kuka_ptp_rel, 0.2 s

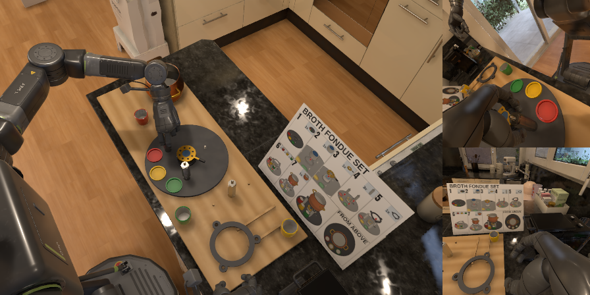R joints 116 99 -107 139 68 -59 82, 366 -310 229, 22 48 -85, 91 -42 0, 35, tips 15 21 124, 24 71 125, 6 72 125, -10 40 66, -22 39 60. L joints 87 49 -97 82 126 -75 -84, 452 219 100, 0 1 -100, 33 94 1, 27, tips 13 -25 124, 24 -67 126, 6 -68 125, -10 -43 57, -22 -42 51. Torso joints 388. Base. Camera 244 -437 1074, 30 45 -84, 84 -55 0

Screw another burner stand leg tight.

R: PTP_REL {A1 -0.05, A2 0.02, A3 -0.07, A4 0.00, A5 -0.09, A6 0.09, A7 0.01}
R: GRIP(35.1)
L: PTP_REL {A1 1.88, A2 6.11, A3 -2.84, A4 9.78, A5 -6.48, A6 14.69, A7 22.13}
L: GRIP(32.4)
L: SET_middle({middle_x 0.1, middle_y -2.0, middle_z 0.3})
L: SET_ring({ring_x 0.1, ring_y 0.6, ring_z 3.8})
L: SET_little({little_x 1.0, little_y 1.3, little_z 3.6})
